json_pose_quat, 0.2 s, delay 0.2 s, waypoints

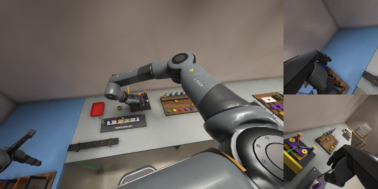R 509 -98 176, -3 -7 -100, -1 -100 7, 22, tips 17 27 124, 25 66 125, 6 66 124, -13 40 66. L 328 403 262, 0 1 -100, -51 -86 -1, 96, tips 17 13 122, 29 -106 123, 6 -107 125, -18 -107 121. Base. Head -17 48. Camera 125 -23 722, 64 -20 -74, -30 -95 0
{"right": {"position": [0.509, -0.098, 0.176], "rotation": [0.036, 0.999, -0.007, -0.014], "gripper": 0.022, "thumb": [0.017, 0.027, 0.124], "index": [0.025, 0.066, 0.125], "middle": [0.006, 0.066, 0.124], "ring": [-0.013, 0.040, 0.066]}, "left": {"position": [0.328, 0.403, 0.262], "rotation": [0.004, -0.965, 0.264, 0.000], "gripper": 0.096, "thumb": [0.017, 0.013, 0.122], "index": [0.029, -0.106, 0.123], "middle": [0.006, -0.107, 0.125], "ring": [-0.018, -0.107, 0.121]}, "base": [0.000, 0.000, 0.000], "head": [-0.302, 0.834]}

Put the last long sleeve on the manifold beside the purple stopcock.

{"right": {"position": [0.522, -0.216, 0.180], "rotation": [0.035, 0.999, 0.015, -0.018], "thumb": [0.017, 0.028, 0.124], "index": [0.026, 0.067, 0.125], "middle": [0.006, 0.065, 0.124], "ring": [-0.013, 0.040, 0.067]}, "left": {"position": [0.329, 0.402, 0.263], "rotation": [0.006, -0.966, 0.260, 0.000]}}
